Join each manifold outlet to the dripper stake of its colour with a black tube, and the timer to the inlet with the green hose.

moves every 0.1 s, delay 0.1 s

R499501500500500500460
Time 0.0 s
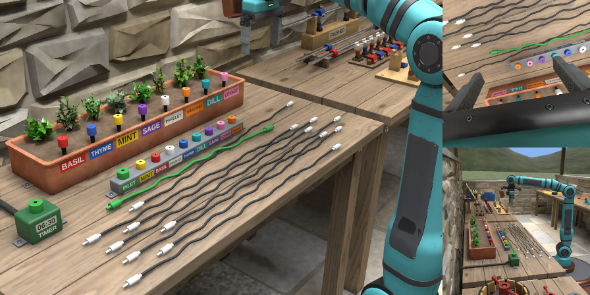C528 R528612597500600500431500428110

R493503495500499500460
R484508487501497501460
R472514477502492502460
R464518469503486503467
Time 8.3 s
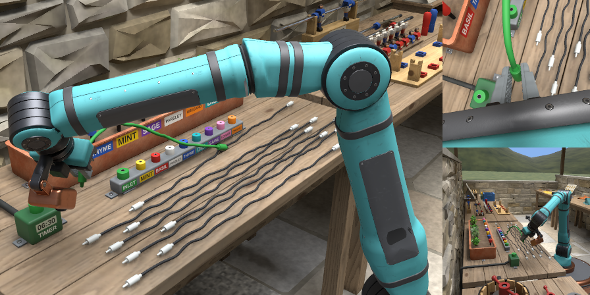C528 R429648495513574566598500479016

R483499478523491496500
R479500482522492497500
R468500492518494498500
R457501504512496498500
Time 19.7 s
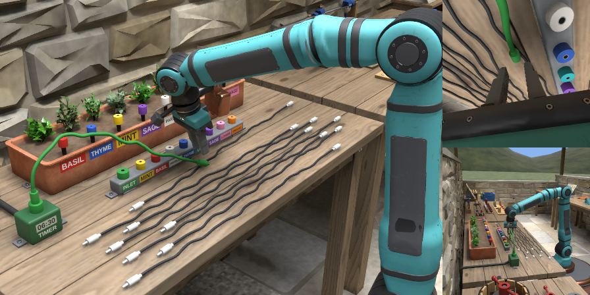C528 R489674568523596517440500580026

R499522500
R499520501
R499515500
R500509501
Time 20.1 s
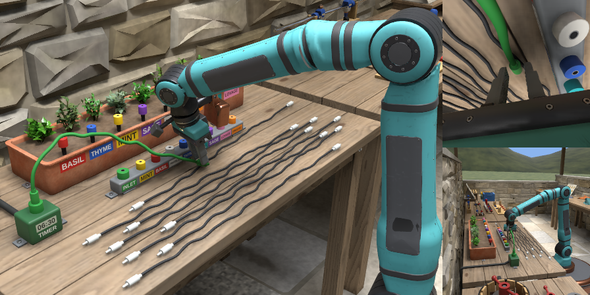C528 R489681568524596517441501581026

hold
hold
hold
R500501501500500500493
hold
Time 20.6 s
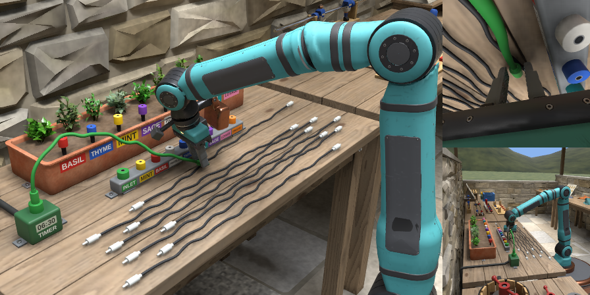C528 R489682568524596517441501581026

hold
R499501500
R499501500500500500481
hold
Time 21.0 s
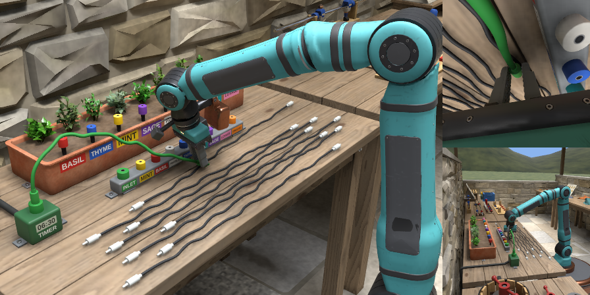C528 R489682568524596517441500581017

hold
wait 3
R500490501
R500479501499500501500
R499464501496502506500
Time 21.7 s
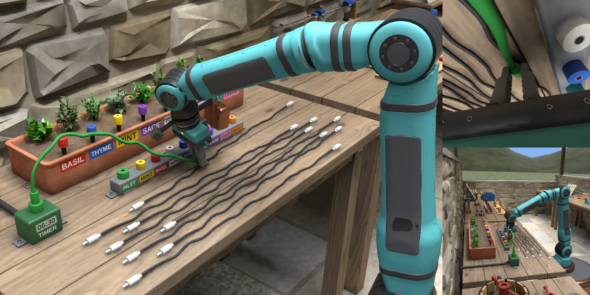C528 R489680568524596517441500581016

R498457500492504511500
R494452499489506515500
R489452496488507517500
R481455492488507518500
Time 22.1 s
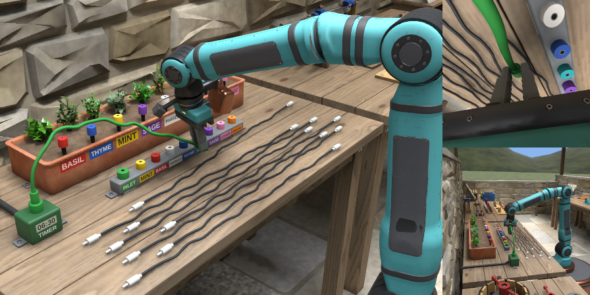C528 R488665568512599508445500583016

R474460488489507519500
R467468484489507520500
R461476481489507520500
R457484479489507520500
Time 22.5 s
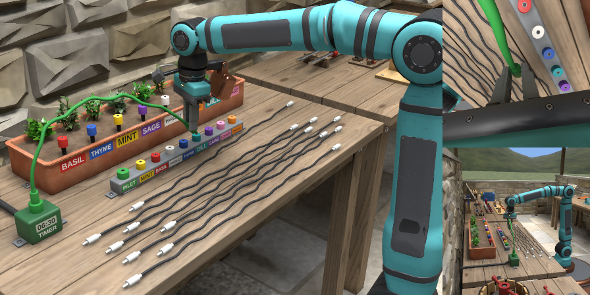C528 R479652563490599495452500588016

R455491477490507520500
R454496477490507521500
R454499477491507521500
R454502477491507521500
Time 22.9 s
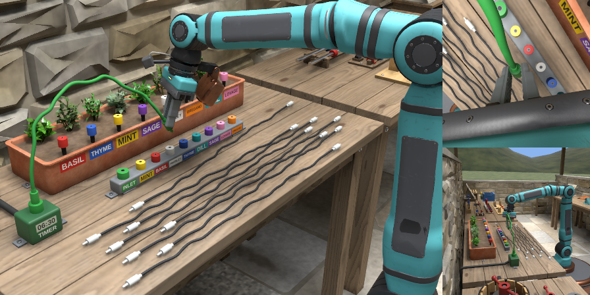C528 R464648555467593485459500591016

R454504477492507521500
R455508477492507521500
R456512478493507521500
R461520481494506517500
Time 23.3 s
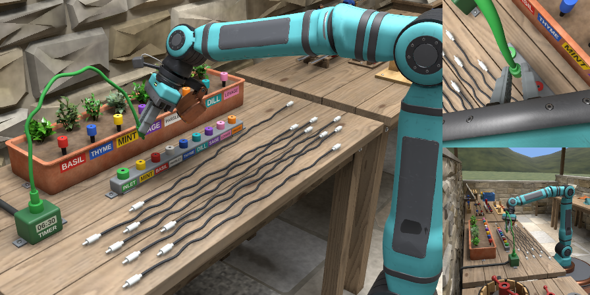C528 R449649547444580480467500594016

R468528484496504512500
R479531490498502506500
R490528496499501503500
R497518499
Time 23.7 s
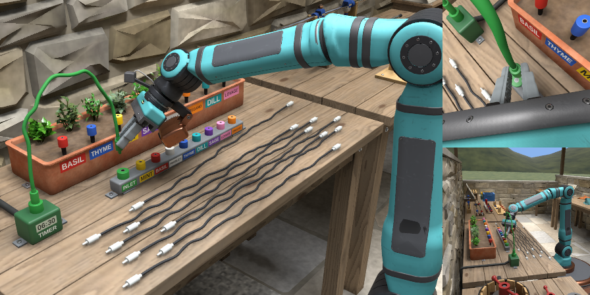C528 R439657542433571480471500596016

hold
hold
hold
hold
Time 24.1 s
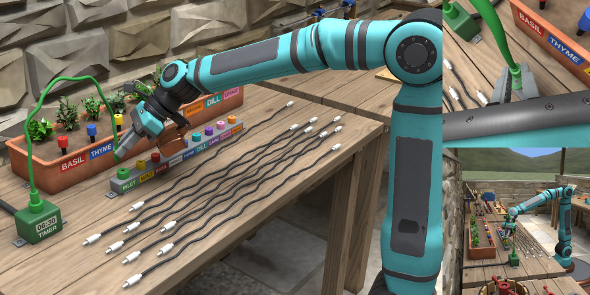C528 R439661542432571480471500596016

R503505499
R507509497
R509511496
R507510497
R504508498
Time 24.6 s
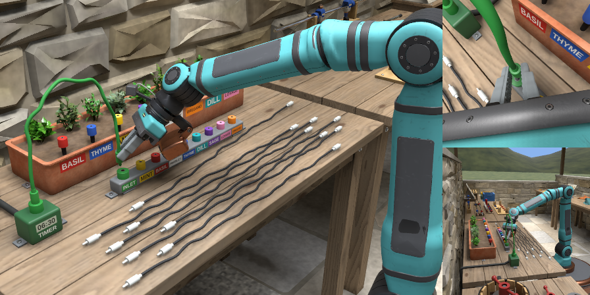C528 R441663541432571480471500596016

R501506500
R500505500
R499506501
R499507501
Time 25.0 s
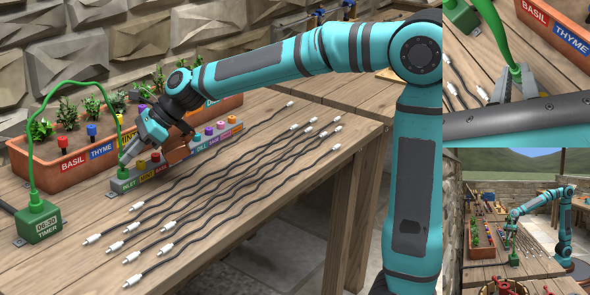C528 R442665541432571480471500596016

R499509501
R498513501500500499500
R497517500500501498500
R496522500501501496500
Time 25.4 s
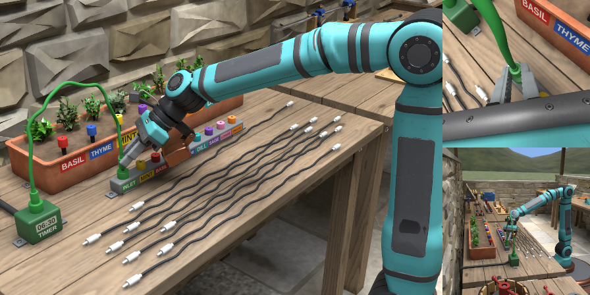C528 R442666541432570479471500596016

R495524500501500496500
R495526500501500495500
R495527499501500495500
hold
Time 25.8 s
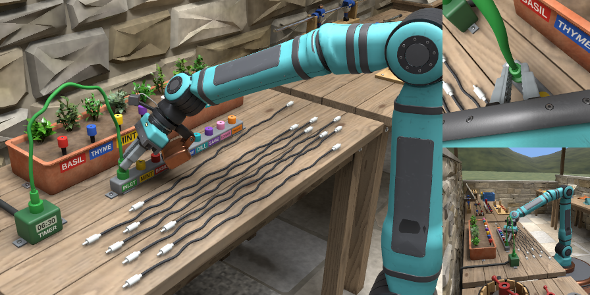C528 R442668541432571480471500596016

R495522500
R497512500500500498500
R500503501499500500500
R500500501499500501500
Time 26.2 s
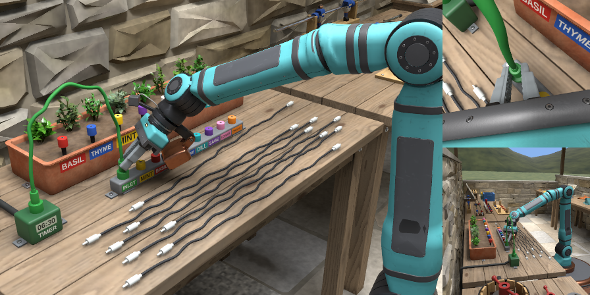C528 R442668541432571480472500596016

R500499501
R500498501
R500498501500500501500
hold
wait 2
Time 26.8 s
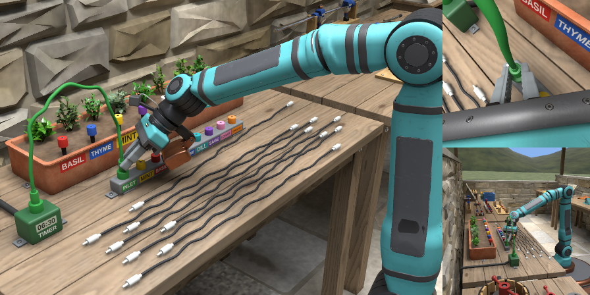C528 R442668541432570479471501596016

R500498501500500501510
hold
hold
hold
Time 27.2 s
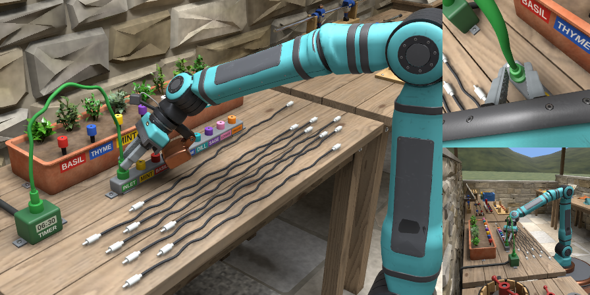C528 R442667541431570479471500596026

R504497502
R513488505
R523478508500498499500
R531470510501494497500
R531470511502489495500
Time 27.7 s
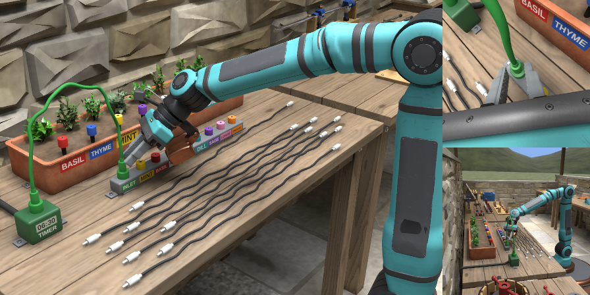C528 R447663542432570479470500596026

R526475509503483493500
R520482508503480492500
R516486506504478491500
R514487506505478491500
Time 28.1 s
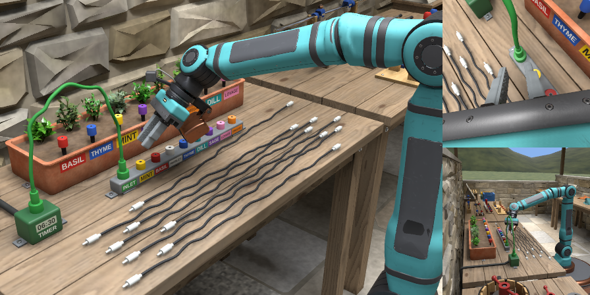C528 R456654545442576469453500588026

R514486505505477492500
R511489505504481494500
R507494504502488496500
hold
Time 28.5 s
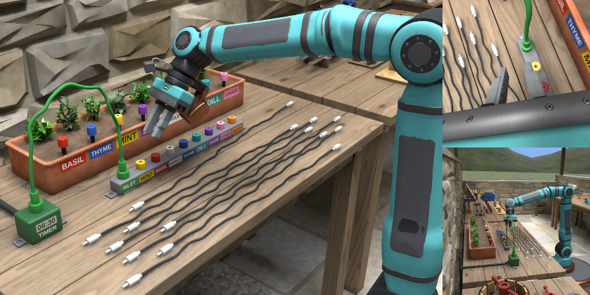C528 R460649546458582462433500574026

hold
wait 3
R499502500
hold
hold
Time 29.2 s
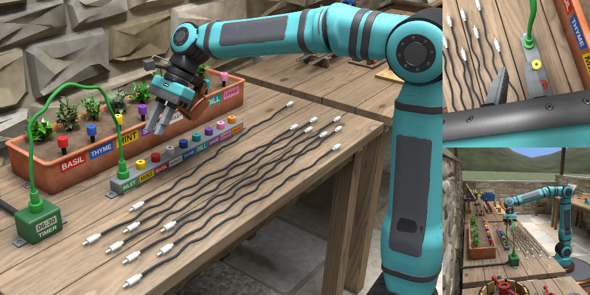C528 R461649546459583461431501573026

hold
R504495502503493498492
R509490504505485496500
R512486505507479495500
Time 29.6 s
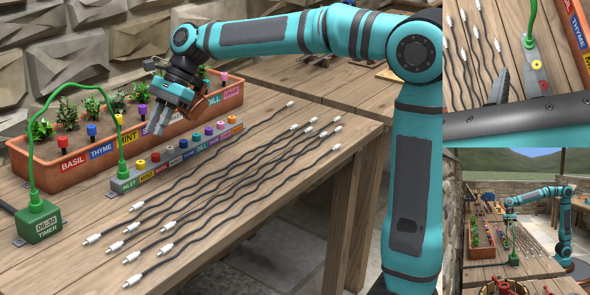C528 R461648546461584461429500570018

R513485506507478494500
R513486505507478495500
R513485505508478495500
R513485505508478496500
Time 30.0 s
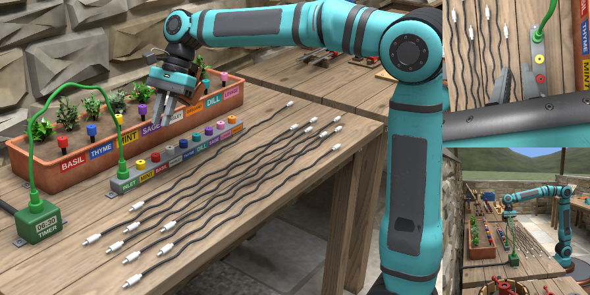C528 R466643548477589460413500550018

R512485505509478496500
R512485504509478496500
R511484504509478497500
R510484503509478498500
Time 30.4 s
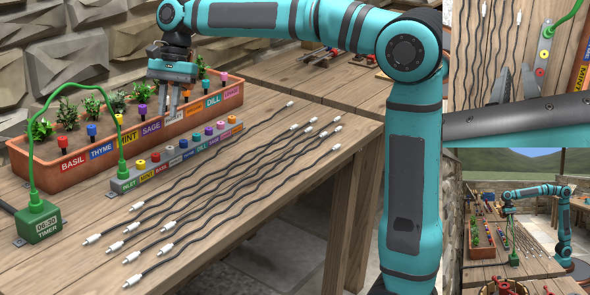C528 R470638549491594466403500525018

R509483503509478499500
R506482501509478499500
R503482499509478500500
R499482496509478500500
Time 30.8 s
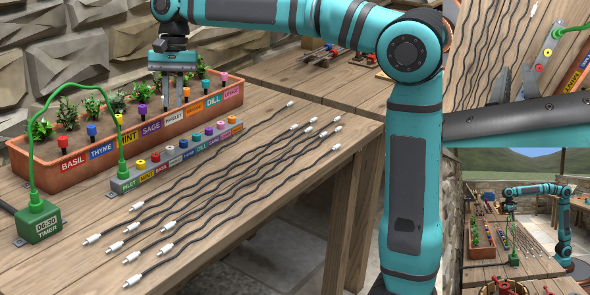C528 R473632550500597475400500499018

R495484494509478501500
R492486491509478502500
R491490489509478502500
R490493487509478503500
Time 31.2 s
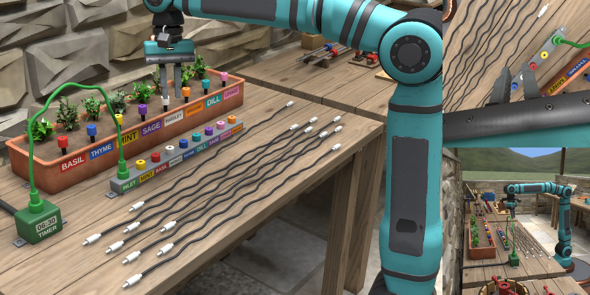C528 R472626547503599486404500473018

R489496486509478504500
R489499486508478504500
R489501485508478505500
R489504485507478505500
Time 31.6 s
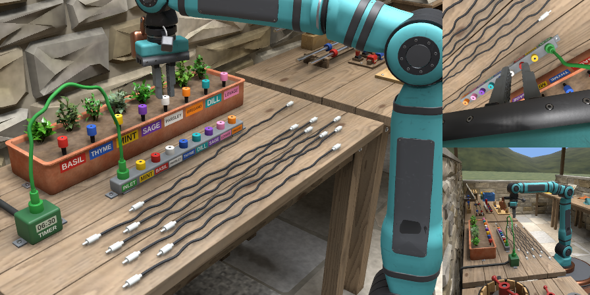C528 R468624542501600498414500449018

R489507486507478506500
R489510487507478506500
R490512488506478507500
R490514488506478507500
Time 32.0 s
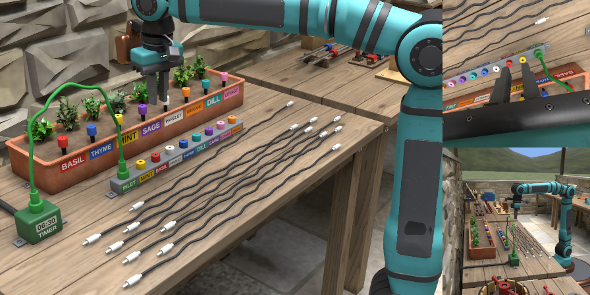C528 R465627537494600506430500428018

R491514489505478508500
R491515490505478508500
R492516491504478509500
R492516491504478509500
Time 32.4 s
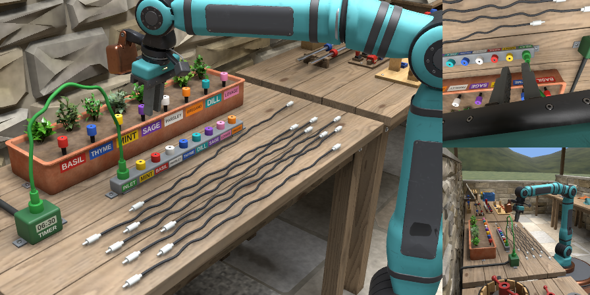C528 R462631533484598509451500413018

R492516491503478509500
R492517491503478509500
R492517492502478509500
R493518492501478510500
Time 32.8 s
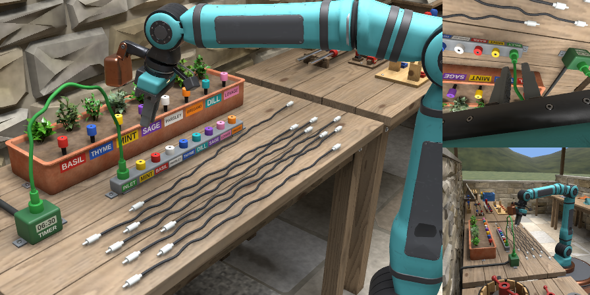C528 R459637530471595507476500403018

R493518492501478510500
R493518492500478510500
R493518492500478509500
R493518493499478509500
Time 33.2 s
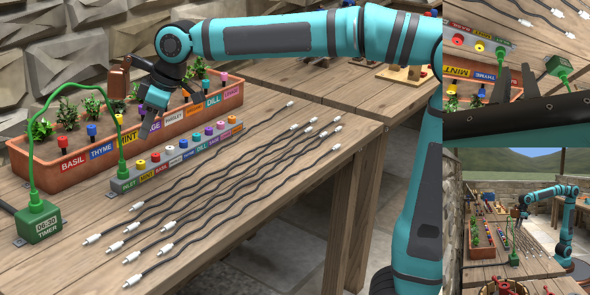C528 R457643527459591499502500400018

R493519493498478509500
R494519493497478509500
R494519493497478509500
R494519494496478509500
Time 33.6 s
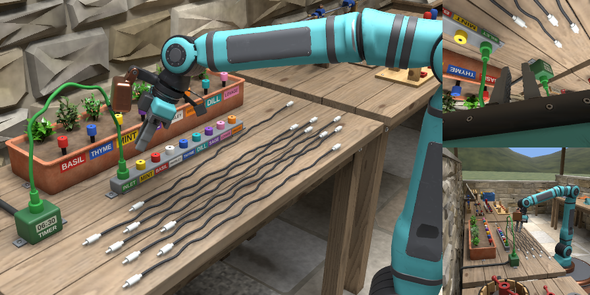C528 R455649524452587486528500404018

R494520494496477509500
R494520495495477508500
R495521496495478508500
R495520496494478508500
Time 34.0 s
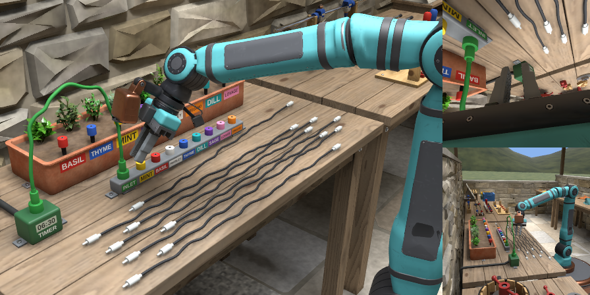C528 R453655522449580469552500415018

R496522497494478508500
R496526497494478507500
R497531498494480506500
R498532498495486503500
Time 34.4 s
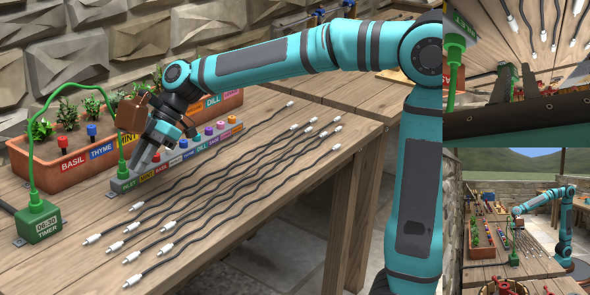C528 R451663520453573451572501431018

R499529499
R500520500
hold
R500503501500500500500
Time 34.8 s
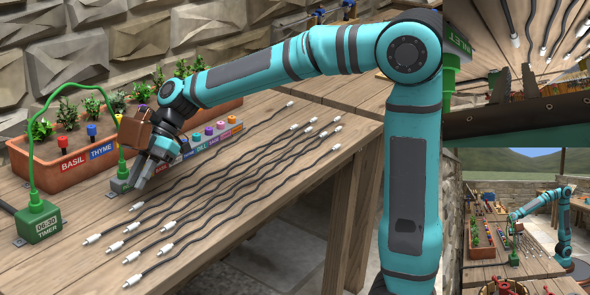C528 R451672520456571445578500438018

hold
hold
R501509500
R503517499
R504523499
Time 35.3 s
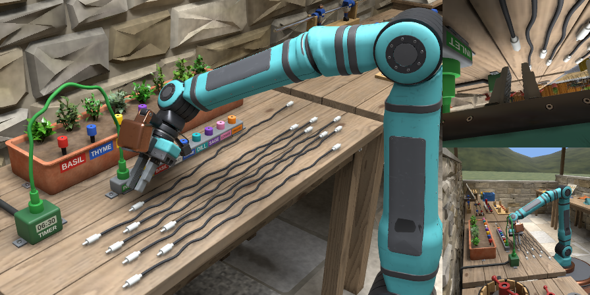C528 R452674519456571445578500438018

R503522499
R502517500
R500513500
R498507502
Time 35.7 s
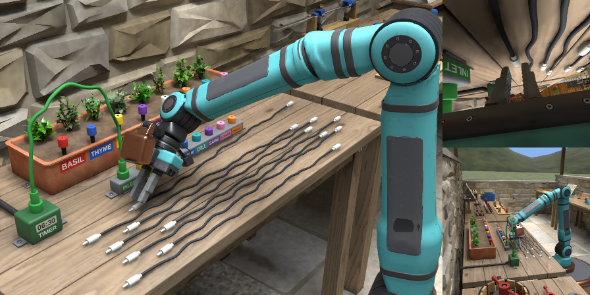C528 R453680519456571445578500438018

R497505503
R496503504
R497503504
R497504503
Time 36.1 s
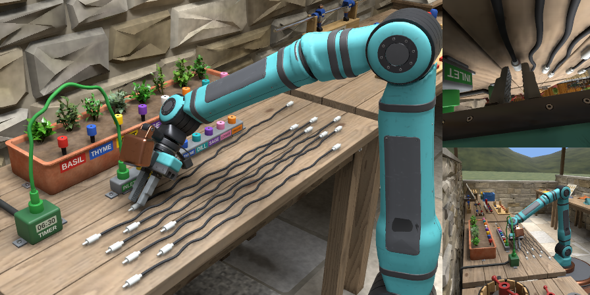C528 R452681520456571445578500438018

R498506502
R499506501
hold
R500503501
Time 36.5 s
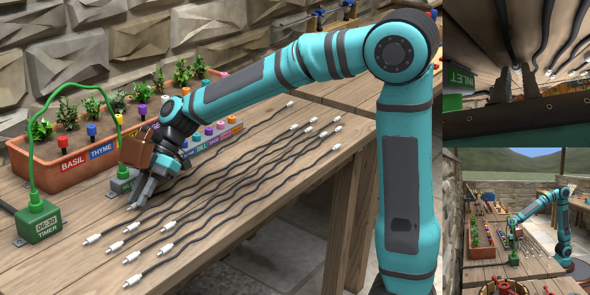C528 R451683520456571445578500438018

hold
R500502501500500500497
hold
R500501500500500500483
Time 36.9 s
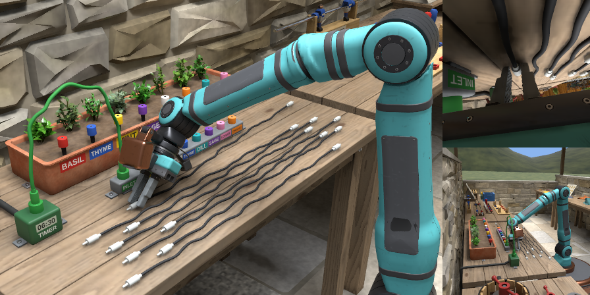C528 R451683520456571445578500438015

hold
hold
R499500501
hold
hold
